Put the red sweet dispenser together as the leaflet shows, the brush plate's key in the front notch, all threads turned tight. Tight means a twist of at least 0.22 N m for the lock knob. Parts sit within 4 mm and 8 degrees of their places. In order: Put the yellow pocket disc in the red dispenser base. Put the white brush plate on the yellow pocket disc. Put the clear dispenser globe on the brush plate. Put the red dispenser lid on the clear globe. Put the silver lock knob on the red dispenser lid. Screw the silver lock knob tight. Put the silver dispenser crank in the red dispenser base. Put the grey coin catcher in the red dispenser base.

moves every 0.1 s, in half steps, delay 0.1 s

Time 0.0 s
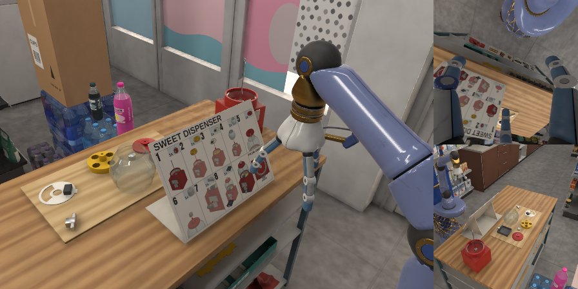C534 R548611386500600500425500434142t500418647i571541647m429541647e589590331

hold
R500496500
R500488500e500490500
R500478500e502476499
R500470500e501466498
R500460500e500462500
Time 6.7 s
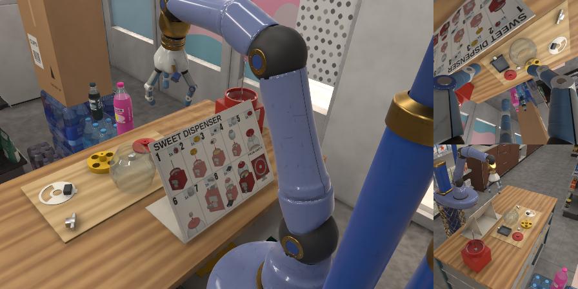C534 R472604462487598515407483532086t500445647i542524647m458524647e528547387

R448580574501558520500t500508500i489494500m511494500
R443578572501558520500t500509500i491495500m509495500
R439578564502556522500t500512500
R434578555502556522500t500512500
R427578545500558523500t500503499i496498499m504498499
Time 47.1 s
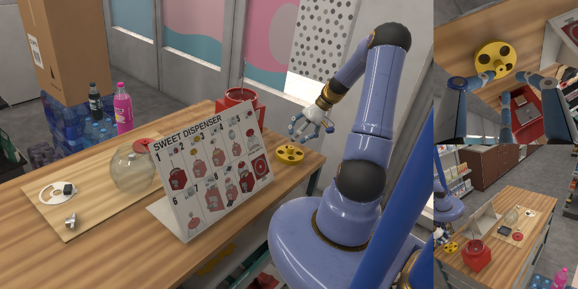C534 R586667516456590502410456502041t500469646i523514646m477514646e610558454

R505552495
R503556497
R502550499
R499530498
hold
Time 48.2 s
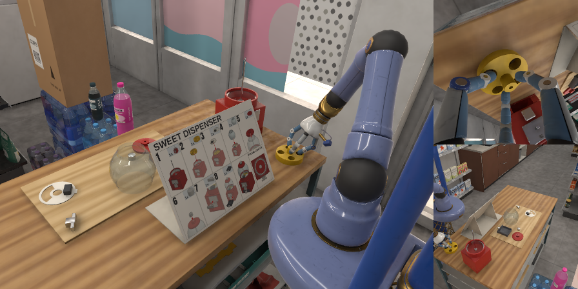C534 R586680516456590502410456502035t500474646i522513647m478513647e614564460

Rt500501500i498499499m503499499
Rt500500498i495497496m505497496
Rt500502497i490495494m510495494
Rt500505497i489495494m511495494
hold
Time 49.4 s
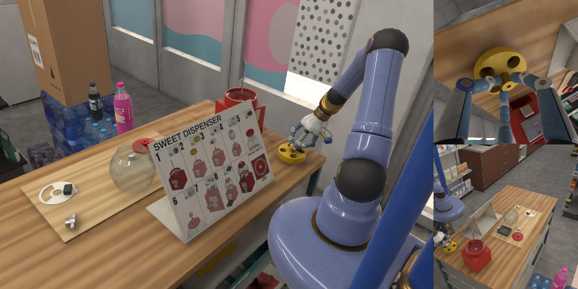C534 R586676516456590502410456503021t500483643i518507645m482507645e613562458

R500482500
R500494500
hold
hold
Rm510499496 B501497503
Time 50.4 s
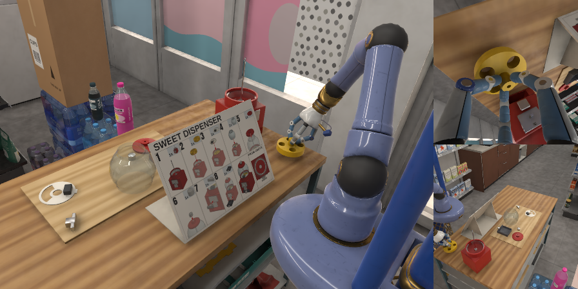C534 R585672519456590500410456500021t500483643i518507645m482507645e612560460

hold
hold
hold
hold
Ri490499496
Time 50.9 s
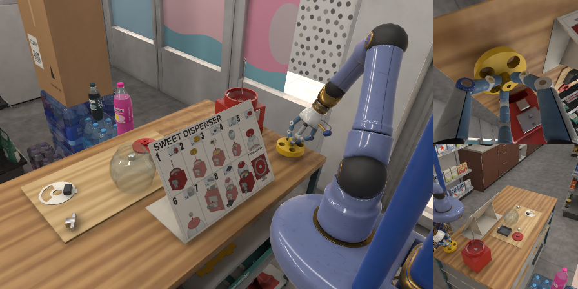C534 R585672519456590500410456500021t500483643i518507645m482507645e612560460

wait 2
R486468510500508500500
R471434522500518500500
R459412532499524498500
R454398537499528498500
R450392538500530500500
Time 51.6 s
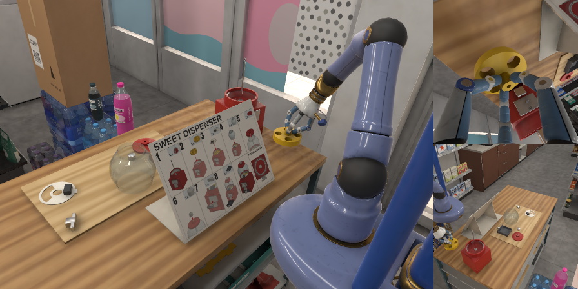C534 R579659523457590505411457510021t500483643i518507645m482507645e607555455

R450392538500530500500
R450394538500528500500
R450394538500528500500
R450394538500530500500
R450394538500530500500
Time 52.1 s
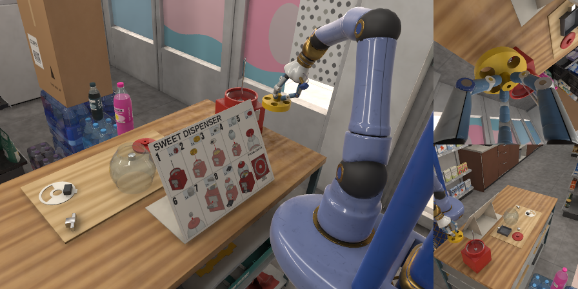C534 R566630534461591517416458535021t500483643i518507645m482507645e597549447

R450394538500530500500
R448394539500530500500
R447396541500530500500
R444404544500530500500
R433434551500528500500
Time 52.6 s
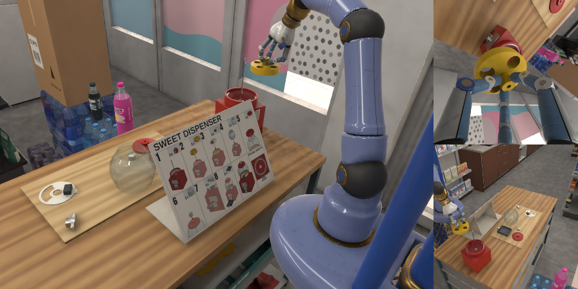C534 R552600545469591526430459558021t500483643i518507645m482507645e588551450

R423466560502526501500
R435498551503522503500
R458522534503514503500
R480520518502506501500
Rm510500496
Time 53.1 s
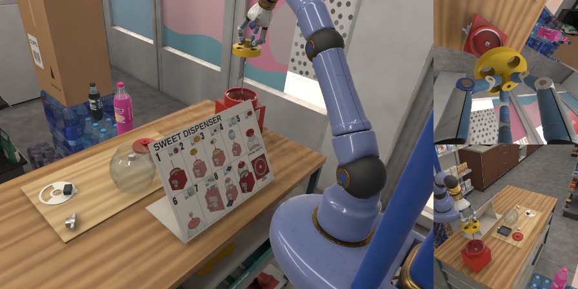C534 R536592558475591533445459572021t500483643i518507645m482507645e576567466

hold
hold
hold
hold
R500502500m510499496
R502506499501502502500
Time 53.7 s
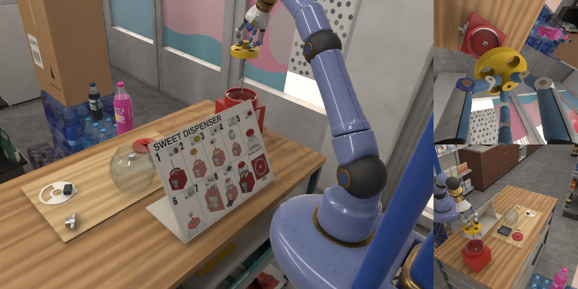C534 R535593559475591533445458572021t500483643i518507645m482508645e575568467

R504508501
R504506501
R502506501
R502508499i489499496
R501508498501502502500
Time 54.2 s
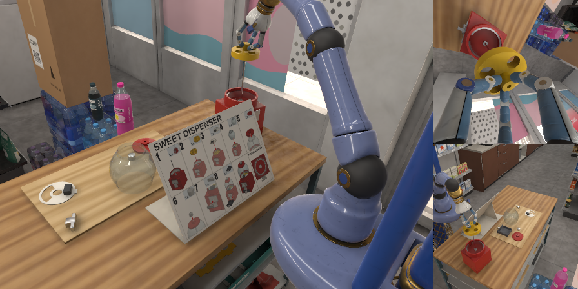C534 R536595559474591534446458573021t500483643i518507645m482508645e576566465

R502508499
R500508500500500500500
R500508500m510498497
R500508500
R501508498
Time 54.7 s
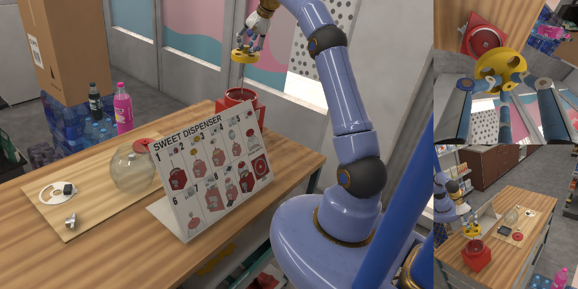C534 R536598559474590534447457573021t500484643i518507645m482508645e577564464

R500508500m510498496
R500508500
R500506500i490498496
hold
hold
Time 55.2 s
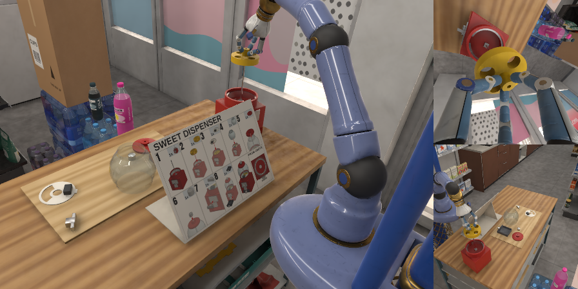C534 R536600559474590534447457573021t500484643i518508645m482507646e577563463

R499520498501498498500
R499542498503498497500
R501560498
R501572498502500499500
R502580499
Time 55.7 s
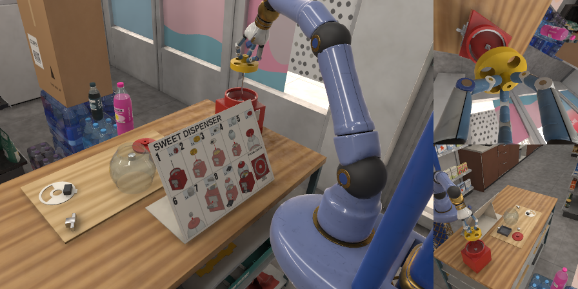C534 R536609559475590535445457572021t500483643i518507645m482507645e577561460

R500582500
R502582499
R501580498m511499496
R501566498
R500550500
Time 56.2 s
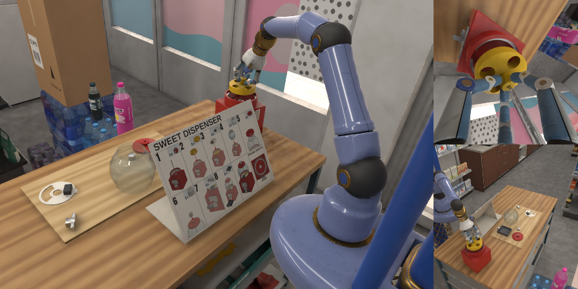C534 R536632559475590535445457572021t500484643i518507645m482507645e578561461

R500540500
R499536498
R499528498
R499522498
R500510500m509497496
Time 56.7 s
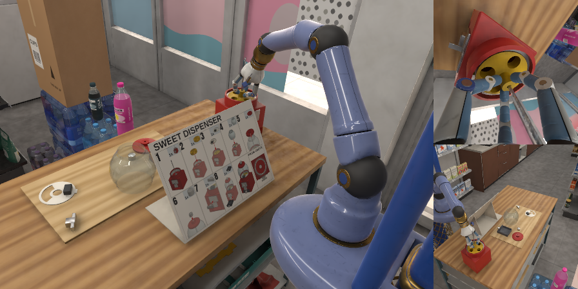C534 R536643558475590535445457572021t500484643i518507645m482508646e577563463

hold
hold
Ri495499498m505499498
R500500500500502500500i500500501m501500500
Rt500499500i501501500m499501500
R502498499t500498500i501501500m499501500
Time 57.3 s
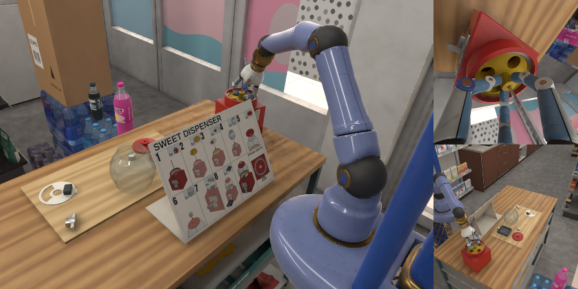C534 R536645559475590536446456572022t500484643i519507645m481507646e577564463

R503478497500498500500t500497500i501501499m499501500
R508456490t500499500
R523448469t500499501i501501500m499501500
R535448447t500497502i501502501m498503500
R531448431499494498500t500495502i501503501
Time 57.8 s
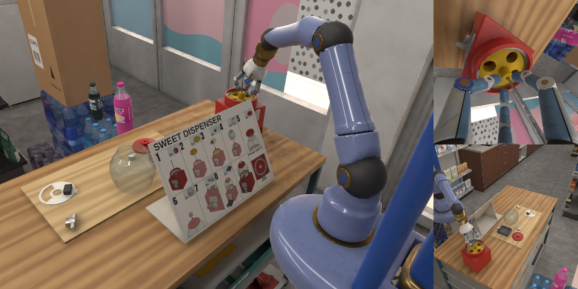C534 R538637555475590536445456571026t500481644i520509645m480509646e579559459

R511456427497488497500t500495502i501503501m499503501
R462482436496480493500
R414508449495470489500t500498501
R391520457495466489500i501501500
R391520459495466489500
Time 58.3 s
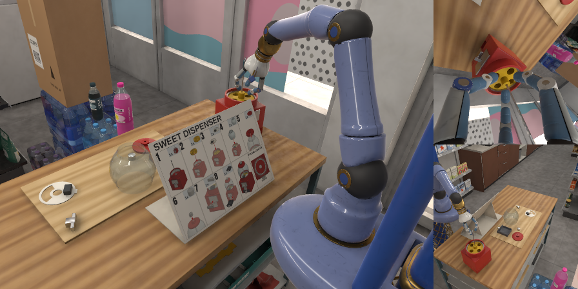C534 R533630538474592531433460563033t500476646i521512646m478512647e580551447

R395518458495466489500t500499500
R398518460495468491500
R416516467496474493500
R439512475499482496500
R470506488499490498500
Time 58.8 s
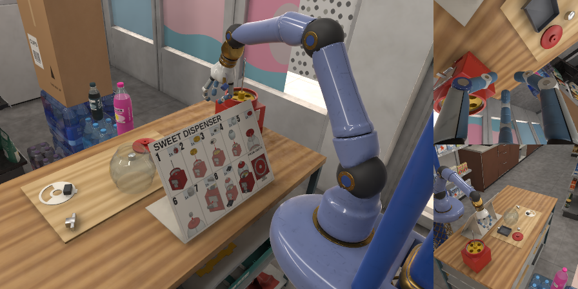C534 R505635527476595519414470541034t500475646i522512646m478512647e568558452

R493500496
hold
hold
R501500502
B500504500
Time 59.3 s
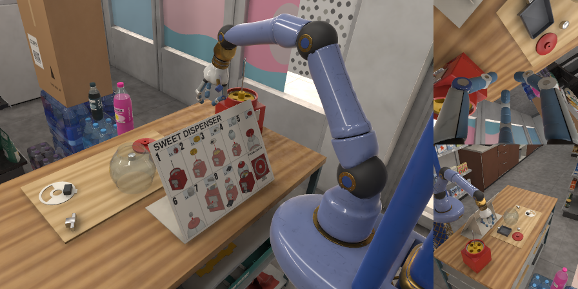C534 R501636525476596517412471537035t500475646i522512646m478512647e566559452

B501511500
B501519500
B502527500
B502533500
B502539500
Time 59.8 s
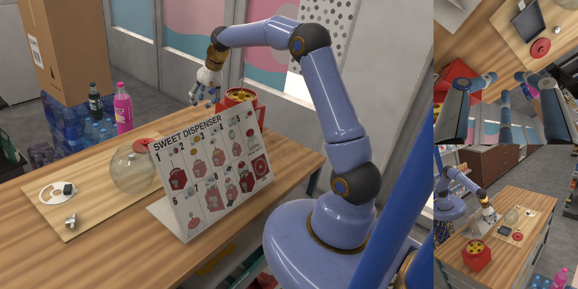C534 R494636518476596517412471537035t500475646i522512646m478512647e560559447

B503544500
B504550500
B503552500
B503554500
B504554500
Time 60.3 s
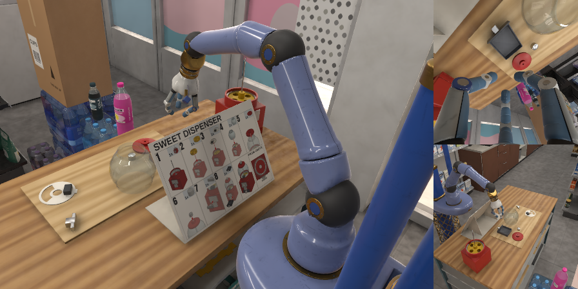C534 R475636500476596517412471537035t500475646i522512646m478512647e542559430

B504553500
B503553500
B503550500
B503545500
B503540500
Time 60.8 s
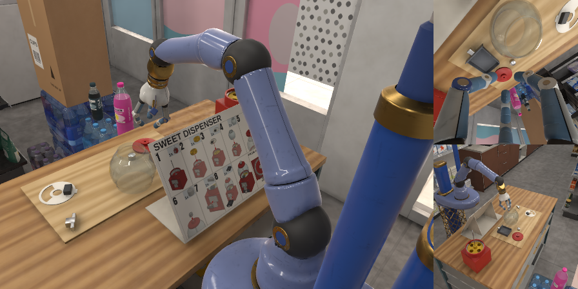C534 R453636480476596518412471537035t500475646i522512646m478512647e520559410

B502534500
B501528501
B501520501
B501512500
hold
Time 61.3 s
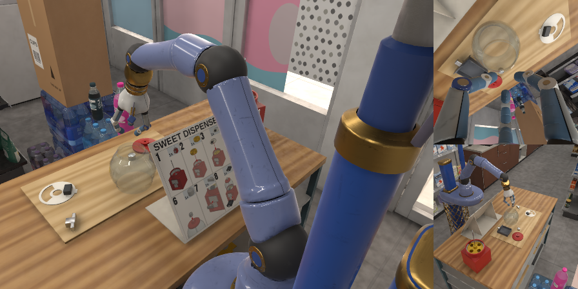C534 R442636469476596518412471537035t500475646i522512646m478512647e507559397

hold
hold
hold
hold
hold
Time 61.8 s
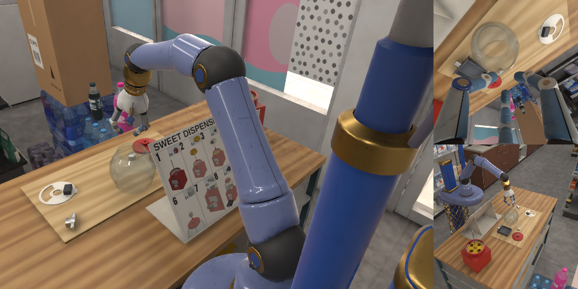C534 R442636469476596517412471537035t500475646i522512646m478512647e507559397

R470500489499492498500t500496500i503502500m497502500
R437500476497482497500t500492500i506504500m493504500
R414508467497472497500t500493500
R403518464497468497500
R408542465497468497500
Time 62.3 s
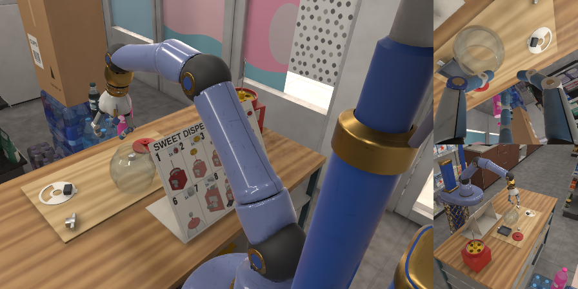C534 R428637464476596512406474523048t500467646i527516646m472516647e500564399

R416566467495466497500
R428582472495466497500
R437590476498470499500
R442592477498470501500
R444586476496472501500
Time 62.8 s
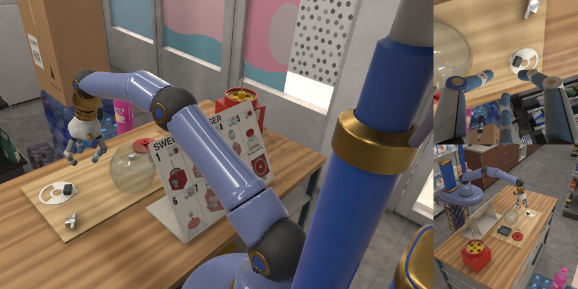C534 R406657455478598501403478494050t500467646i528516646m471516647e485584405

R455570481498478501500
R468552488500484500500
R484526494500492500500
hold
hold
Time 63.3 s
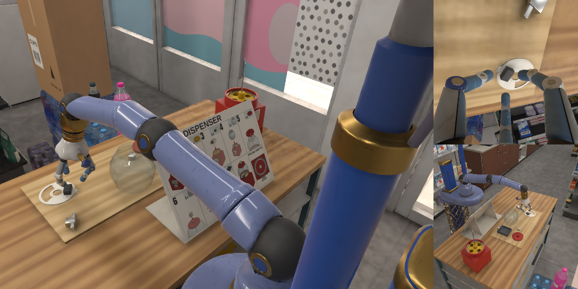C534 R397672452479598495405478479050t500467646i528516646m471516647e476603406

hold
hold
hold
R495524505
R490548509500502500500
R491556506
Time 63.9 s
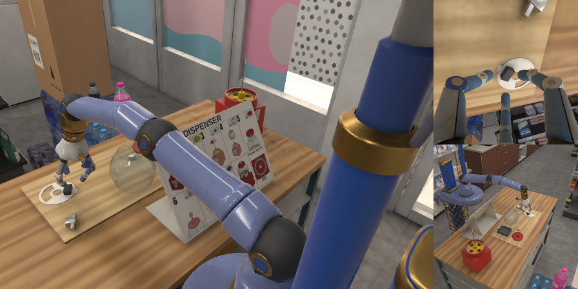C534 R397673452478598495405478479050t500467646i528516646m471516647e475606406

R497548503501502502500
R500526500
R500508500
hold
hold
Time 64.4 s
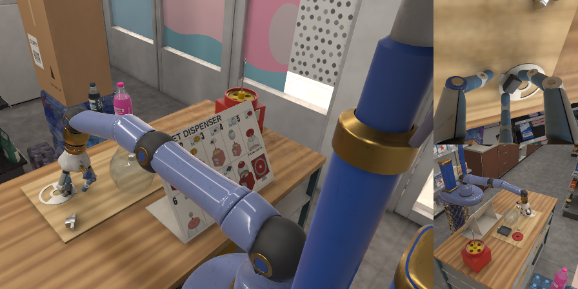C534 R396683453478597496405478481049t500467646i528516646m471516647e474613407

Rt500505500i496497500m506497499
Rt500510500i491495500m510494499
Rt500511500i490494500m511494500
Rt500511500i496498500m504498500
Rt500504500m502500499
Rt500501499i492497497m508497497
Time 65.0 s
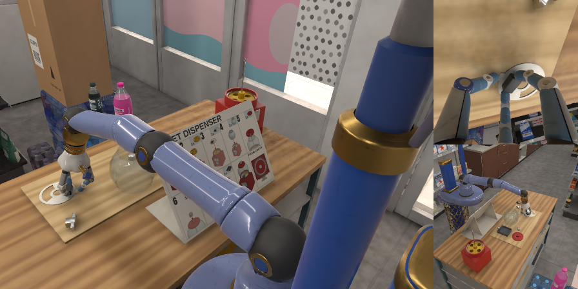C534 R396683453478597496405477481034t500479646i524513648m476512648e474612407

Rt500504497i485493494m514493494
Rt500510494i479489490m521489490
Ri479490490
Rt500505497
hold
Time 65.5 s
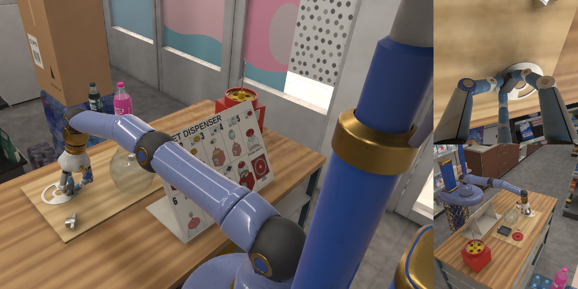C534 R396683453478597496405477481024t500488641i523506646m477506645e474612407

hold
hold
Ri480496492
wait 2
R502472501
R505442503500502500500
R521422509499510498500
R537414515499518498500
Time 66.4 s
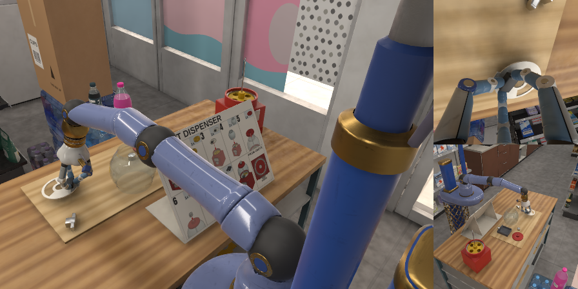C534 R397675454478597496404477482023t500489641i523506645m477505645e475609407

R549406522500522500500
R554400525499524498500m520497491
R556398524499526498500
R558402523499528498500
R571412531499528498500m520497492
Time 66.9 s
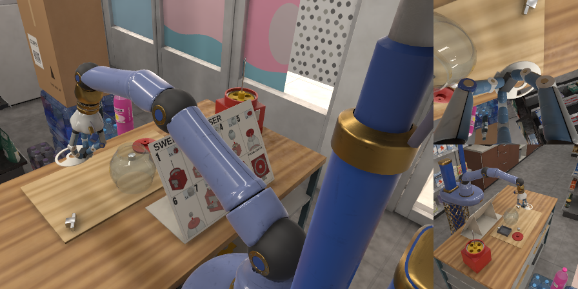C534 R411649460478598502403478505023t500489641i523506645m477505645e485585406

R580430536499528498500
R592456541499528498500
R596480542500526500500
R582494536500520500500
R559498525500516500500
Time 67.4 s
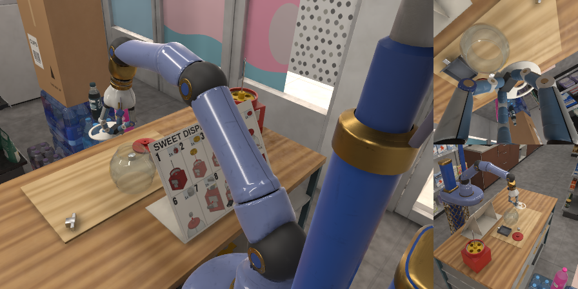C534 R435635470479598508407478529023t500489641i523506645m477505645e499569404

R528498513
R509500504i479497491
hold
R500500500499500498500
Rm520498492
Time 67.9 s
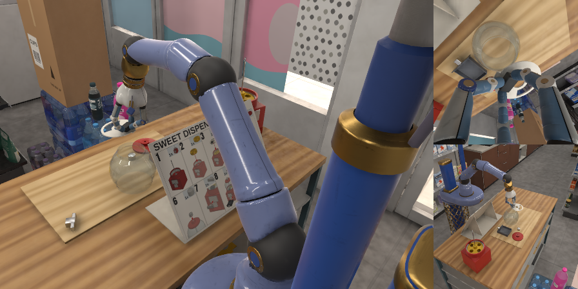C534 R441635473480598508409478534023t500489641i523506645m477505645e503567404

hold
hold
B500496500
B500488500
B501480500
B501472500
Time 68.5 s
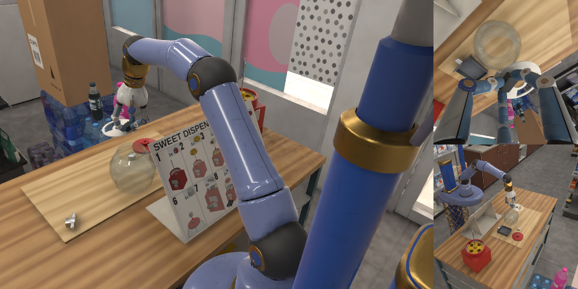C534 R442635474481598508408479534023t500489641i523506645m477505645e505567406

B501465500
B501458501
B501453501
B501449500
B501446500
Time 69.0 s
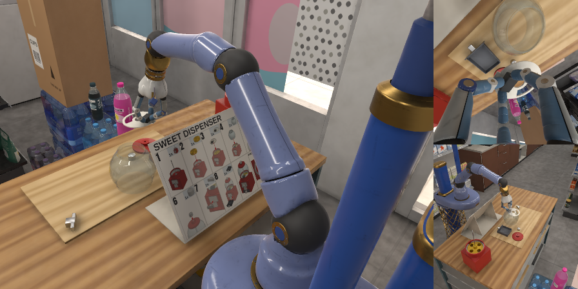C534 R456635490481598508408479534023t500489641i523506645m477505645e518567421

B502444500
B502444500
B501444501
B501447501
B501451500
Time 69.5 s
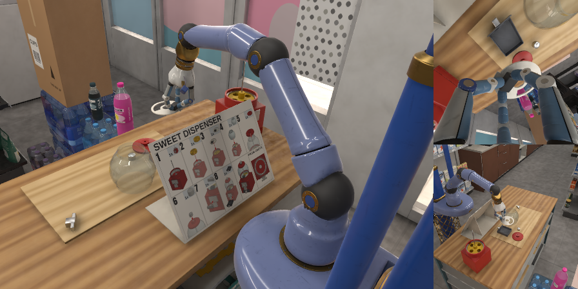C534 R476635513480598508408479534023t500489641i523506645m477505645e538567444

B501456500
B501462500
B501468500
B501476500
B501485500
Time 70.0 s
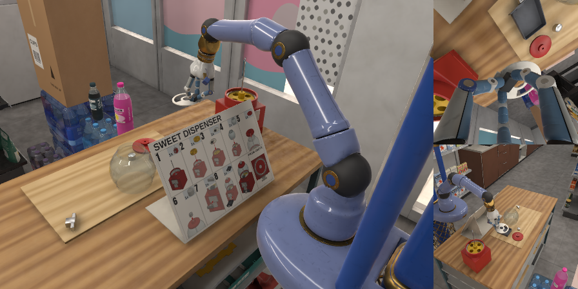C534 R492635530480598508408479534023t500489641i523506645m477505645e554567462

B500493500
R499498498502500499500
R499498498
hold
Ri479498491
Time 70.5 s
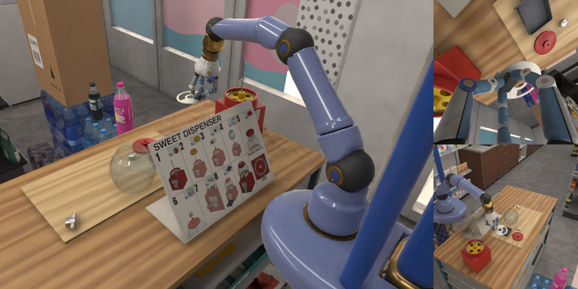C534 R494635533480598509408479534023t500489641i523506645m477505645e556567465

hold
hold
R517468508500508500500
R535434515501518502500
R549410520501524504500
R554398525501526502500
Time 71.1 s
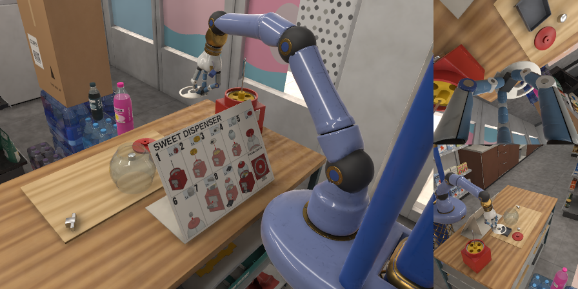C534 R498628535481598510411478540023t500489641i523506645m477505645e558565463

R557394528501528502500
R562396529501528502500
R575410533501530502500
R587432538501530504500
R599460545503530503500
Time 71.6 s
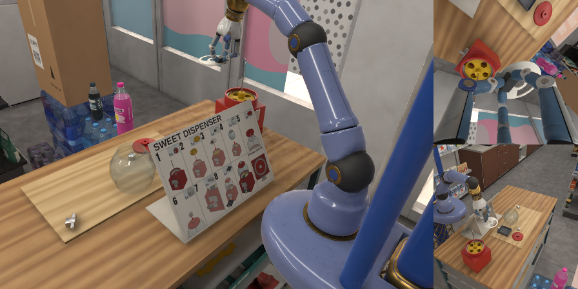C534 R515601543482597517426475562023t500489641i523506645m477505645e564562464

R604486546502528501500
R575510533501520502500
R545522521501512502500
R521516509
hold
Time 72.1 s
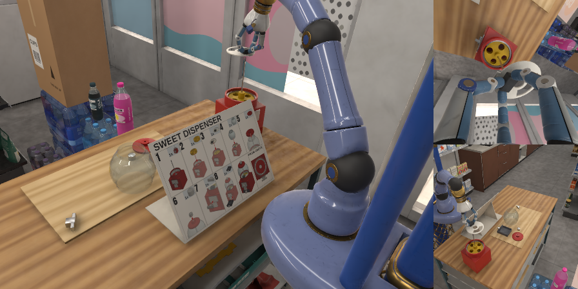C534 R537598553483596521441472576023t500489641i523506645m477505645e573561465

hold
R500500500
R502504499
R512520497
R519540493502502501500
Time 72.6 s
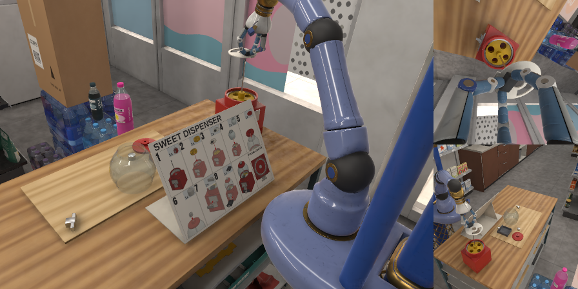C534 R538600553483596522442472576023t500489641i523506645m477505645e573560465

R515560494499502498500m520499492
R507574496495500495500
R498586501490500494500
R498588501490500492500
R498586501489500491500
